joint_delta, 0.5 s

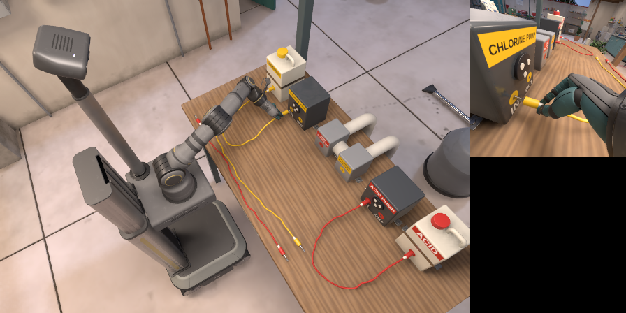R joints 4 55 43 79 94 -82 -10, 606 79 915, 56 -6 -83, -12 -99 0, 1, tips 12 27 106, 14 44 106, 5 37 55. Torso joints 538. Base. Camera 97 -662 2106, 16 48 -86, 87 -48 -10

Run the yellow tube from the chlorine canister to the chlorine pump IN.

R483528494440499497466500t501512497i501491497m500500500 B500500500
